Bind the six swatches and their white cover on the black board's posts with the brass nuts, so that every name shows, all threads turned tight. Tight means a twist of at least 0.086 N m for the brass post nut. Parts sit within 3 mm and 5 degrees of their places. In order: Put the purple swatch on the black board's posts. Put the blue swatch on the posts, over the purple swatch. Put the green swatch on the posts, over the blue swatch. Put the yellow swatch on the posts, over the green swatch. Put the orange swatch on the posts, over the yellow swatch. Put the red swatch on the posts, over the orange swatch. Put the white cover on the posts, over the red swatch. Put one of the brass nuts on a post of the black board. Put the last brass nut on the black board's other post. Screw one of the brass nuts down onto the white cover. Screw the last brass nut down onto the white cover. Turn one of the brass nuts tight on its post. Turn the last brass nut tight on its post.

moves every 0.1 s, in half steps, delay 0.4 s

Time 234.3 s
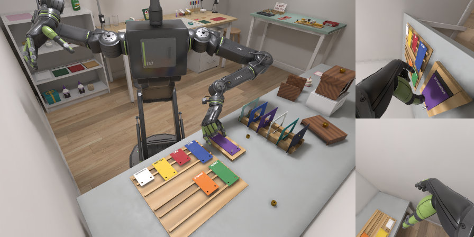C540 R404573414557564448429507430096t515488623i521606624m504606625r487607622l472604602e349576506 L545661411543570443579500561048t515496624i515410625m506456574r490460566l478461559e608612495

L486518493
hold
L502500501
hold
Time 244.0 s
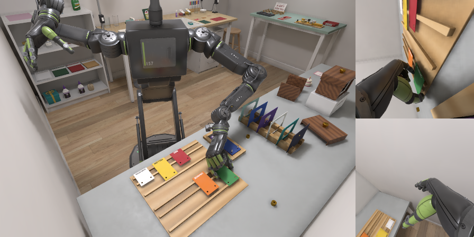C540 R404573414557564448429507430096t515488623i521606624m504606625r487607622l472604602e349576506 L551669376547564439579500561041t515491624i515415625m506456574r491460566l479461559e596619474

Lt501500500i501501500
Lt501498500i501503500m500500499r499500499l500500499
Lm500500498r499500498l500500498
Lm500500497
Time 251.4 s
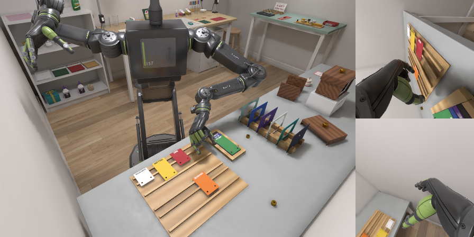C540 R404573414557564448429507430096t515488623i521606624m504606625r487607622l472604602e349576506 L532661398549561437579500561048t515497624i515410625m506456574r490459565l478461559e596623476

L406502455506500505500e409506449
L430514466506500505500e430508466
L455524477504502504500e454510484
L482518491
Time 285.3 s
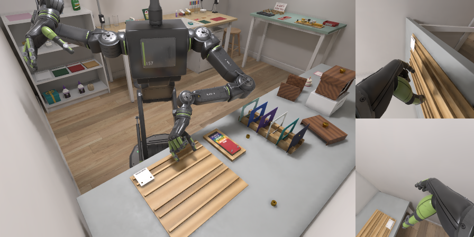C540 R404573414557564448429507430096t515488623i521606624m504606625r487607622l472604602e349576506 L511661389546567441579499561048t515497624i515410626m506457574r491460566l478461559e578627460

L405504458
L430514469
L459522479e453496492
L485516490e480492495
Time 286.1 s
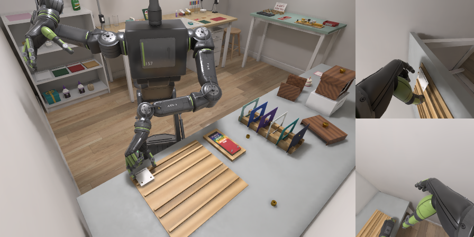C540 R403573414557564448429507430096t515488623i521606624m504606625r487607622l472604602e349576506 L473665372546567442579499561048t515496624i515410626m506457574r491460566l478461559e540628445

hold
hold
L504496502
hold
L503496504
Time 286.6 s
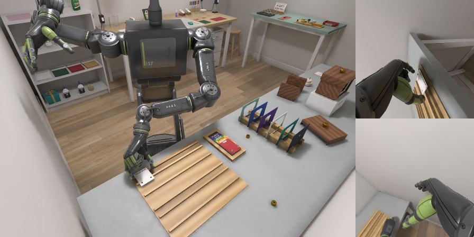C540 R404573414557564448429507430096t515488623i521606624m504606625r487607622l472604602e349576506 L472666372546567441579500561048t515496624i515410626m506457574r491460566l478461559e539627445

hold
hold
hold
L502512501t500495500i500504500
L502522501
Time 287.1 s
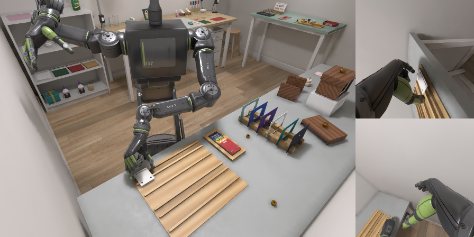C540 R404573414557564448429507430096t515488623i521606624m504606625r487607622l472604602e349576506 L472666372545567441579500561048t515496624i515410626m506457574r491460566l478461559e539627445

L502520501t500495500i500504500
L502510501t500496500i500504500
L501506503t500496500i500504500
L501502503t500496500i500504500
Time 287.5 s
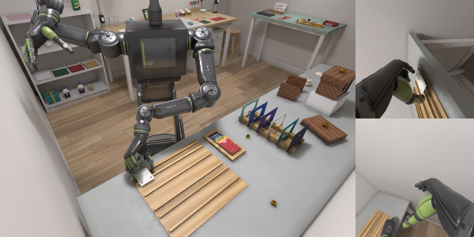C540 R404573414557564448429507430096t515488623i521606624m504606625r487607622l472604602e349576506 L473668372546567442579499561045t515494624i515412626m506457574r491460566l478461559e539628445

Lt500496500i500504500
Li500505500
Lt501500500i501501500
Lt502499500i501502500m500500499r500500499l501500499
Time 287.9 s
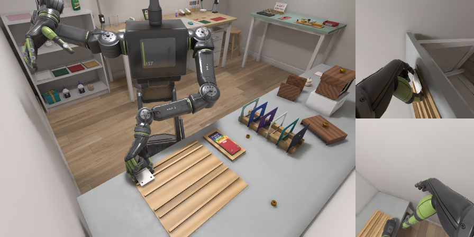C540 R404573414557564448429507430096t515488623i521606624m504606625r487607622l472604602e349576506 L473670372546567441579500561038t514489624i515416626m506457574r491460566l478461559e539629446

Lt502497500i501503500m500500498r499500498l501500498
Lt501497500m500500497r499500497
Ll500499498
hold
L502496501
L502484501
L505468503
L524454510496500498500
L548448520495500497500
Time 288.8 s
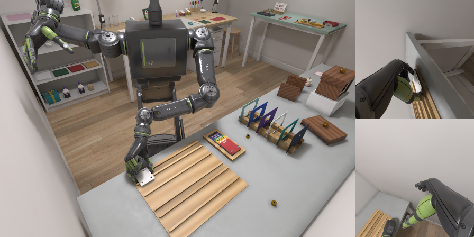C540 R404573414557564448429507430096t515488623i521606624m504606625r487607622l472604602e349576506 L472670372545567441579500561036t514488624i515417625m506457571r490460563l479460557e539629446

L577464530495500497500
L591486537495500497500e590496521
L598500541496500496500
L598500541497500496500
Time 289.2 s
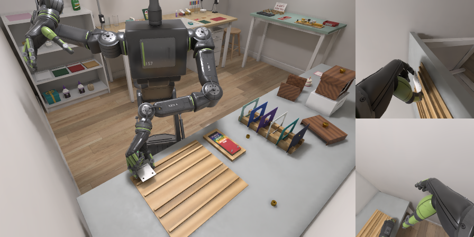C540 R403573414557564448429507430096t515488623i521606624m504606625r487607622l472604602e349576506 L475664373546566440579500561036t515488624i515418626m506457571r490460563l479460557e542628445

L598502541497500496500
L599498539
L598500541e587484553
L599498539500498500500e585480559
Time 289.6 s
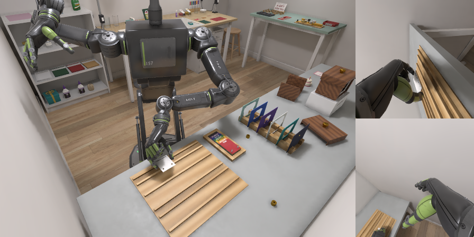C540 R404573414557564449429507430096t515488623i521606624m504606625r487607622l472604602e349576506 L495660381547562438580500560036t515488624i515418626m506457571r490460563l479460557e560627450

L599498539502498501500e581478566
L599500539504498502500e576472570
L599498539504500504500
L599498539504500504500
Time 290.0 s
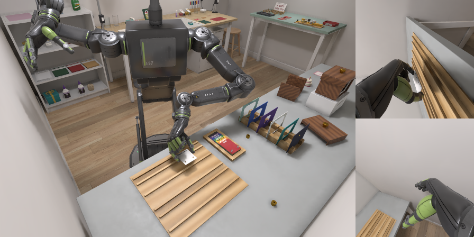C540 R404573414557564448429507430096t515488623i521606624m504606625r487607622l472604602e349576506 L515660389548561437580500560036t515488624i515418626m506457571r490460563l479460557e580625460

L599498539504500504500
L597498538507500504500
L595500537507498504500
L586502535
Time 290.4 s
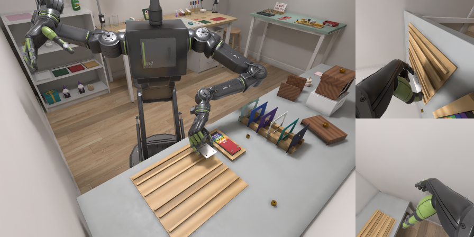C540 R404573414557564448429507430096t515488623i521606624m504606625r487607622l472604602e349576506 L537660397547564438580501561036t515488624i515418626m506457571r490460563l479460557e597619476

L560510524503500504500
L530516511
L512512504
hold
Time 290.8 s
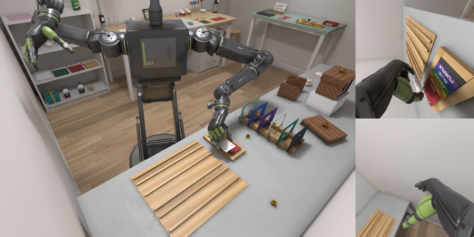C540 R404573414557564448429507430096t515488623i521606624m504606625r487607622l472604602e349576506 L557660406545567441579500561036t515488624i515418626m506457571r490460563l479460557e608611495

L500500500
hold
hold
hold
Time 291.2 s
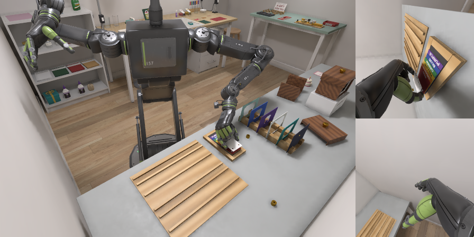C540 R404573414557564448429507430096t515488623i521606624m504606625r487607622l472604602e349576506 L563663408544568442579501561036t515488624i515418626m506457571r490460563l479460557e611607503

hold
L499500497
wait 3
L500502500
L501504503501498498500
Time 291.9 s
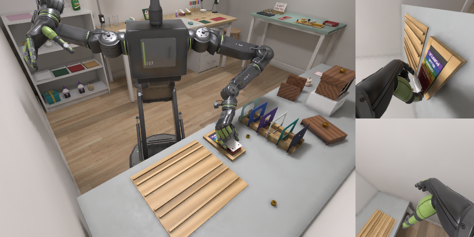C540 R404573414557564448429507430096t515488623i521606624m504606625r487607622l472604602e349576506 L563663408544568442579501561036t515488624i515418626m506457571r490460563l479460557e611608503

L501506503
L499504502
L498504499
L498504499
hold
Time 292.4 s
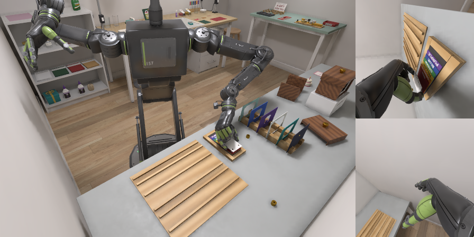C540 R404573414557564448429507430096t515488623i521606624m504606625r487607622l472604602e349576506 L563664408545568442579500562036t515488624i515418626m506457571r490460563l479460557e611608502

hold
L502500501
hold
hold
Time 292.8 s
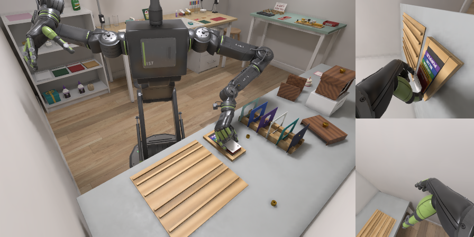C540 R404573414557564448429507430096t515488623i521606624m504606625r487607622l472604602e349576506 L562665408545568442579500562036t515488624i515418626m506457571r490460563l479460557e610609502

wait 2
L500502500
L500504500
L500506500
L501506498
L500504500
L501502503
L502500501
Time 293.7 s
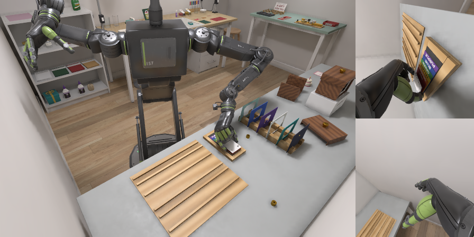C540 R404573414557564448429507430096t515488623i521606624m504606625r487607622l472604602e349576506 L562666408545568442579500562036t515488624i515418626m506457571r490460563l479460557e610609502

hold
hold
hold
hold
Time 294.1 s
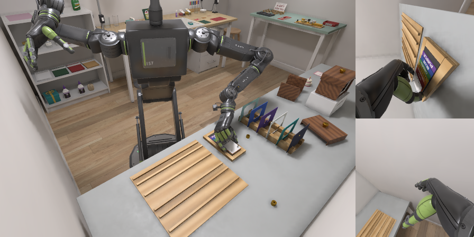C540 R404573414557564448429507430096t515488623i521606624m504606625r487607622l472604602e349576506 L563667408545568442579500562036t515488624i515418626m506457571r490460563l479460557e610610502

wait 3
L500500500t500499500i500502500
L500502500t500499500i500501500
Lt500502500i500498500
L500498500t500504500i500496500
L500492500498500499500t500504500i500496500
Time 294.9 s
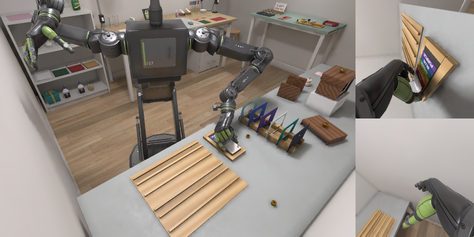C540 R404573414557564448429507430096t515488623i521606624m504606625r487607622l472604602e349576506 L563667408545568442579500562036t515488624i515418626m506457571r490460563l479460557e610610502

L500482500495500497500t500503500i500497500m500500501r500500501l500500501
L502472501492498494500t500502500m500500502r500500502
L504464504490494493500m500500503l500500502e503488504
L516466513489486490500r500500502
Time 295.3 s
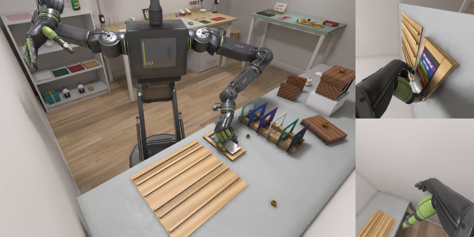C540 R404573414557564448429507430096t515488623i521606624m504606625r487607622l472604602e349576506 L562667408545568442579500562040t515491624i515415626m506457571r490460563l479460557e610610502

L528472523488478489500
L538484531489470490500l501501501
L544492533493466492500
L545498534497464496500
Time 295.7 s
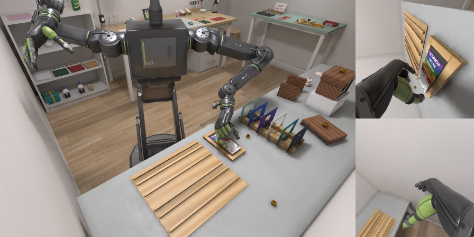C540 R404573414557564448429507430096t515488623i521606624m504606625r487607622l472604602e349576506 L563660409550562440577500564043t515493624i515413626m506457573r490460565l478460558e611608503

L546500532500464500500
L547500531503464504500
L546500532506466510500
L545506532506466514500
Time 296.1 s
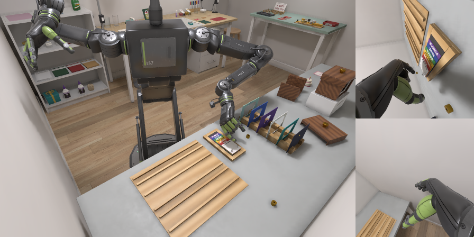C540 R404573414557564448429507430096t515488623i521606624m504606625r487607622l472604602e349576506 L572657416566555449561500579044t515494624i515413626m506457574r490460566l479461559e611608506

L542514528508466515500
L529524517508474515500
L514532507505482516500
L504530500503492513500
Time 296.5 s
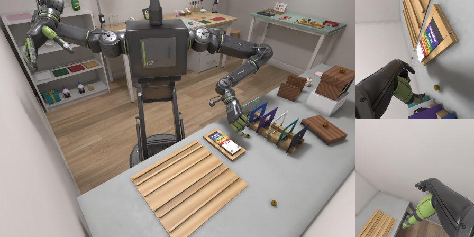C540 R404573414557564448429507430096t515488623i521606624m504606625r487607622l472604602e349576506 L582658424574560469538501592044t515494624i515413626m506457574r490460566l479461559e611608509

L501522498501498507500
L500510500501500503500
hold
hold
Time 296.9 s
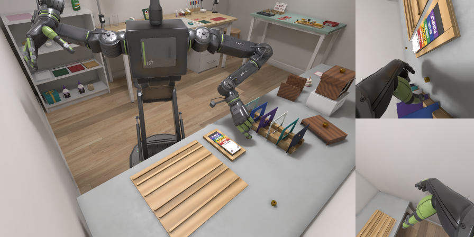C540 R404573414557564448429507430096t515488623i521606624m504606625r487607622l472604602e349576506 L588664427570569484522500598044t515494624i515413626m506457574r490460566l479461559e612607510

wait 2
L497506501t500489500i500511500
L493514501
L494518499t500490500i500511500
L498516499t500491500i500512500
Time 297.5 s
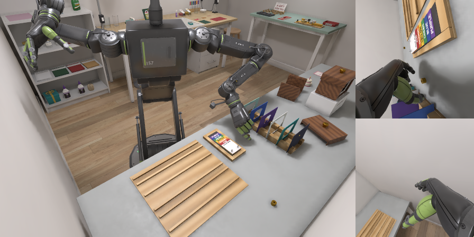C540 R404573414557564448429507430096t515488623i521606624m504606625r487607622l472604602e349576506 L587666427569571485522500598044t515494624i515413626m506457574r490460566l479461559e611608510

L500512500t500491500i500506500
L500508500t500492500i500507500
Lt501498499i501506499
Lt501497500i500503500
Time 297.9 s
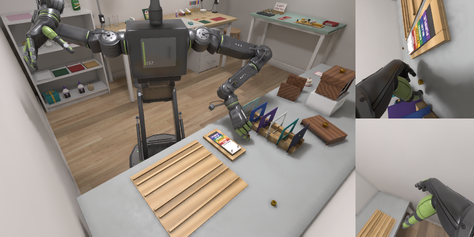C540 R404573414557564448429507430096t515488623i521606624m504606625r487607622l472604602e349576506 L586669427569571485522500598027t515482625i515425626m506457574r490460566l479461559e611609509

Lt500496499i500505499
Lt500498500i499499500
Lt500496500i500505500
L503500499
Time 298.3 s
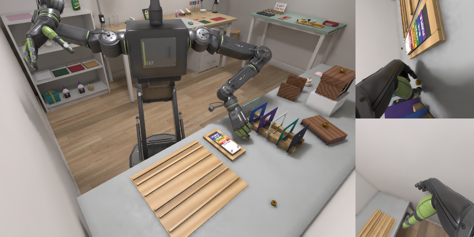C540 R404573414557564448429507430096t515488623i521606624m504606625r487607622l472604602e349576506 L586670428569571485522500598014t515475624i516434625m506457574r490460566l479461559e611610508

L503502499t500496500i501505500
L500502500t500496500i501505500
Li501505500
Lt500499500i500503499
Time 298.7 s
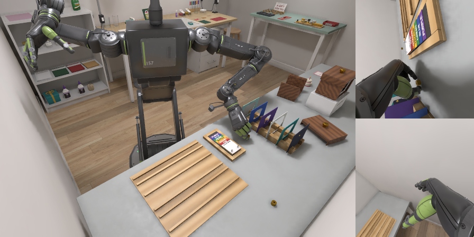C540 R404573414557564448429507430096t515488623i521606624m504606625r487607622l472604602e349576506 L586670427569571485522500598009t515471624i515437626m506457574r490460566l479461559e611610508

Lt500497499i500504498m500500498r500499498l500500498
Lt500494498i500505498m500500497r500500497
Lm500500497l500500497
Lt501494499m500500497r500500497
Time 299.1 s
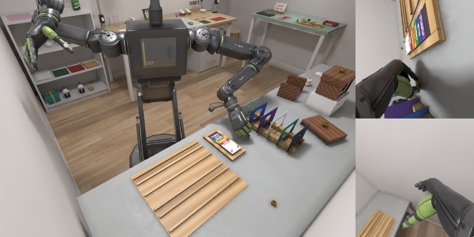C540 R404573414557564448429507430096t515488623i521606624m504606625r487607622l472604602e349576506 L586671427569571485522500598005t515469625i516441626m506457574r490460566l479461559e611610508

L500492500499500497500i501505499m500500497l501499498
L500484500498500495500r500499498
L500474500498506490500l500499499
L500466500497512487500m500500499r500499499
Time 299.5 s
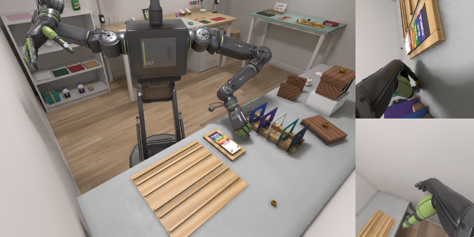C540 R404573414557564448429507430096t515488623i521606624m504606625r487607622l472604602e349576506 L586671428569571485522500598004t515468624i516442625m506456571r490460563l478461557e611610508

L496456498496522487500t501494498l500500499
L492450494494530486500
L483460480494534486500
L472474468495536488500i500506498m500500499r500500499
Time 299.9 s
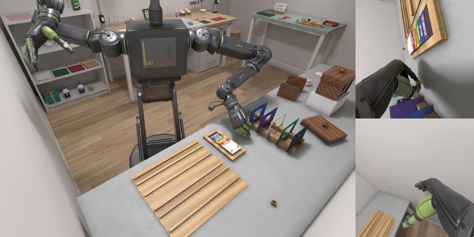C540 R404573414557564448429507430096t515488623i521606624m504606625r487607622l472604602e349576506 L586667428572567482525500597004t515468624i516442626m506456568r490459561l479460555e611610509

L467486459496536494500t501494499
L466494456498536499500i501506498
L466500456503536504500m500500499
L466500456507536508500e500490482
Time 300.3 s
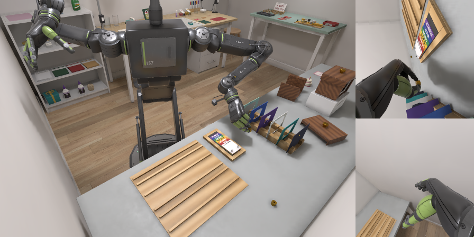C540 R404573414557564448429507430096t515488623i521606624m504606625r487607622l472604602e349576506 L584658424573558463545500589003t515467624i516442626m506456568r490459560l478460554e612605513

L466500456510532512500
L469502460512528513500
L478510469512520513500
L489516481511510510500
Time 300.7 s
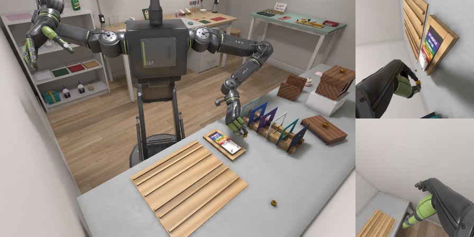C540 R404573414557564448429507430096t515488623i521606624m504606625r487607622l472604602e349576506 L576657414561558446567500574004t515468625i516442625m506456567r490459560l478460554e612605511

L495516493510502507500
L498512499506500505500
hold
hold
